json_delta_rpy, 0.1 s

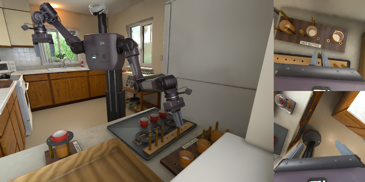R 374 -238 460, 0 0 -100, 0 -100 0, 110. L 443 595 128, 20 32 -93, 85 -53 0, 12. Base. Camera 1059 557 452, -93 -27 -26, -27 96 -1

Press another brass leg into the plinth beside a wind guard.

{"right": {"position": {"x": 0.0, "y": 0.4, "z": 0.1}}, "left": {"position": {"x": 7.9, "y": 16.8, "z": -0.6}, "rotation": {"roll": 0.3, "pitch": 0.4, "yaw": 0.4}, "grip": 0.00}}
